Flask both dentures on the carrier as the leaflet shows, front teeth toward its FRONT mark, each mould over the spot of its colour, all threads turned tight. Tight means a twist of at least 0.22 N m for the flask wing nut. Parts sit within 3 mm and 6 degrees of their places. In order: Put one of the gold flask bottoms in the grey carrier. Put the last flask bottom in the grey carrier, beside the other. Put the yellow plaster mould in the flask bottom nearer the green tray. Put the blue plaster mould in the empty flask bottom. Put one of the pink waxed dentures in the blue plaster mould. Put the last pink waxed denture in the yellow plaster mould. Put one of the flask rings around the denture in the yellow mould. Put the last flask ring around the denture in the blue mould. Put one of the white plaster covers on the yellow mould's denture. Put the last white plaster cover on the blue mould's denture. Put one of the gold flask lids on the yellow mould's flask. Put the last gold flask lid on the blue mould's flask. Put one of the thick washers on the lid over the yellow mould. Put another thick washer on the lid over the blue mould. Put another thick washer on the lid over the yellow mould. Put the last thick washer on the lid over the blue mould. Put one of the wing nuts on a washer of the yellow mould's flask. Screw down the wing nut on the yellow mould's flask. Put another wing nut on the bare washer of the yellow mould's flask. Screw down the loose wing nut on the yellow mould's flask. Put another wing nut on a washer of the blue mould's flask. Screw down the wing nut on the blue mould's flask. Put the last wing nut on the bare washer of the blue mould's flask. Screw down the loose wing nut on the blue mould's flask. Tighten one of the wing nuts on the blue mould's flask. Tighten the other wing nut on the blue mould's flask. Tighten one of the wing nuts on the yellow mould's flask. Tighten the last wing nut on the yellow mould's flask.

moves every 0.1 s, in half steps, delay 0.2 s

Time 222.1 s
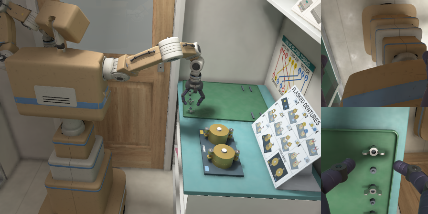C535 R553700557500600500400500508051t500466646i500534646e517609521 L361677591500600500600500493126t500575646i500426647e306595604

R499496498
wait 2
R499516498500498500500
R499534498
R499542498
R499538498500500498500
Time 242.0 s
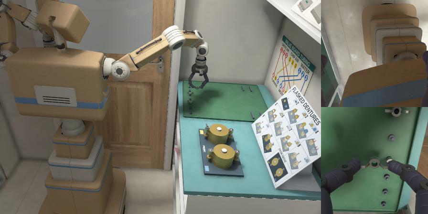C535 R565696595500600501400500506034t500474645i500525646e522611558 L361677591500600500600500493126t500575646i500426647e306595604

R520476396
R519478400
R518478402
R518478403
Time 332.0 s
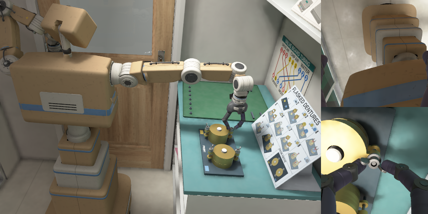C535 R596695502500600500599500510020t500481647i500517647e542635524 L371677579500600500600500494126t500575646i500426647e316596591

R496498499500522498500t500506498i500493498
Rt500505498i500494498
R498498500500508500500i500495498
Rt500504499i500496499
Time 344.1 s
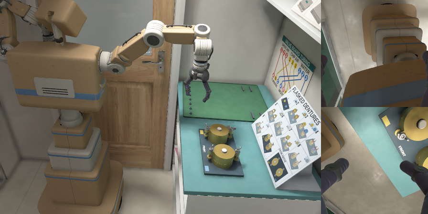C535 R548658513501600499581499441070t500456646i500543646e498597539 L353677611500600500600500493126t500575646i500426647e298596623

hold
hold
hold
hold
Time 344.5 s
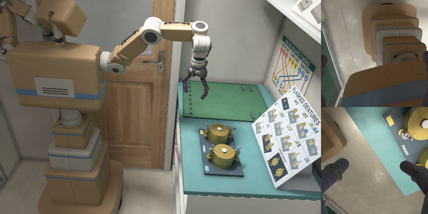C535 R547658514500600500581500441070t500457646i500543647e497596540 L353677611500600500600500493126t500575646i500426647e298596623

hold
hold
hold
hold
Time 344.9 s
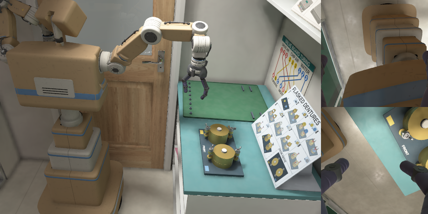C535 R547658514500600500581500441070t500457646i500543647e497596540 L353677611500600500600500493126t500575646i500426647e298596623

hold
hold
hold
hold
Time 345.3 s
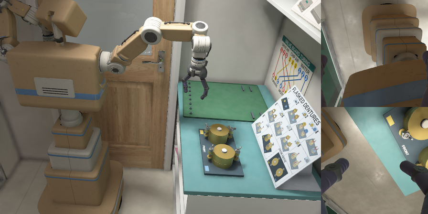C535 R547658514500600500581500441070t500457646i500543647e497596540 L353677611500600500600500493126t500575646i500426647e298596623

done
